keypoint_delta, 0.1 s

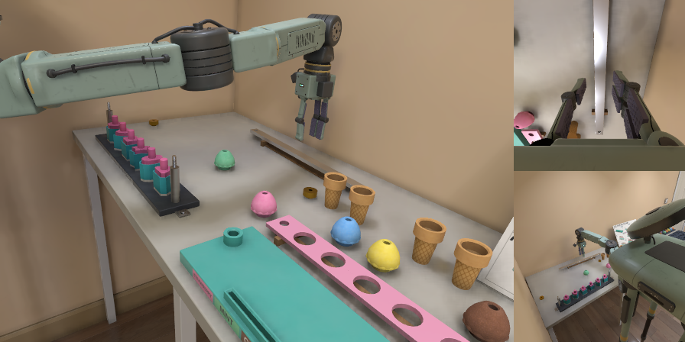R 151 273 883, -1 100 0, 84 1 54, 44. Base. Camera 370, 2 41 91, 100 -6 0

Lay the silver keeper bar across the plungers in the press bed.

R499502502 B500500500
